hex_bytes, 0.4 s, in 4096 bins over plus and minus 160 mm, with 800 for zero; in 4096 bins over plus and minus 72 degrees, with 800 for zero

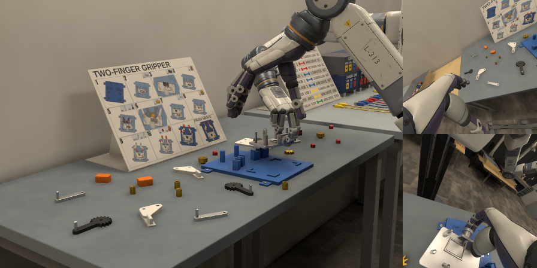R 218 350 1378, 1 100 0, 49 0 -87, 23, tips 15 27 124, 23 65 125, 6 65 125, -10 42 56, -22 42 51. L 116 188 933, 0 100 0, 94 0 -33, 96, tips 15 12 123, 21 -106 124, 4 -106 125, -13 -107 122, -28 -104 102. Base. Camera 1233, 0 24 97, 100 2 0

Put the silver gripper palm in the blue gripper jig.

6C3A679097F88035F7EB9800800800800800800800800800800800800800800800800800800800800800000800800800800800800800800800800800800800800800800800800
